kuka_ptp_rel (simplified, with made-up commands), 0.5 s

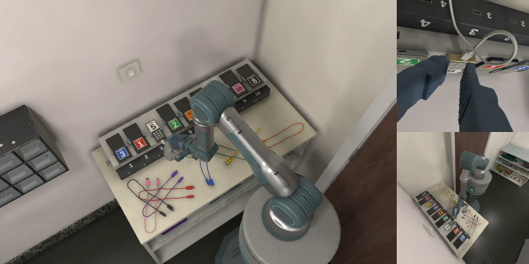R joints -12 57 124 -10 -56 19, 606 161 941, 76 31 -58, -17 95 27, 20. Torso joints 346. Base. Camera -120 429 2403, 42 -24 -88, -55 -84 -3

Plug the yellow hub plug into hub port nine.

PTP_REL {A1 16.38, A2 -5.69, A3 -1.01, A4 -54.77, A5 16.62, A6 8.47}
